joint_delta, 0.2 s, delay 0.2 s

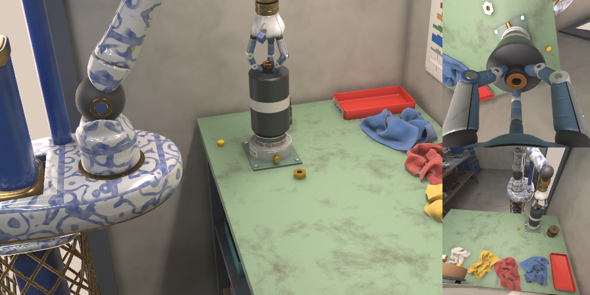R joints 0 26 30 91 -13 66 -93, 501 186 271, 0 2 -100, -58 81 2, 32, tips 0 -24 145, 21 12 146, -21 12 146. Torso joints 587. Base. Camera 115 -1351 926, 14 86 -49, 98 -19 -7

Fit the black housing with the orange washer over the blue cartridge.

R495523491536486443511486t500524487i470481478m530482478 B500500500
